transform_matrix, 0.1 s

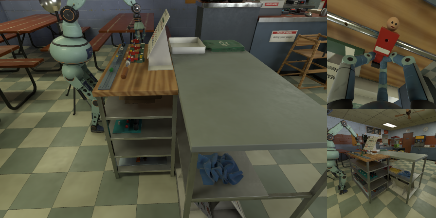R 518 67 911, 10 -6 -99, 17 99 -4, 11, tips 0 -23 146, 11 5 142, 1 5 143. Base. Camera 662 -1657 1332, 3 83 -56, 100 -3 0
matrix: -0.981 0.167 0.097 0.518 0.162 0.985 -0.057 0.067 -0.105 -0.040 -0.994 0.911; gripper: 0.011; thumb: 0.000 -0.023 0.146; index: 0.011 0.005 0.142; middle: 0.001 0.005 0.143
base: 0.000 0.000 0.000

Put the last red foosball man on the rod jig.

matrix: -0.981 0.168 0.096 0.518 0.162 0.985 -0.062 0.037 -0.105 -0.045 -0.993 0.911; gripper: 0.000; thumb: 0.000 -0.003 0.136; index: -0.004 -0.002 0.131; middle: 0.018 -0.010 0.127
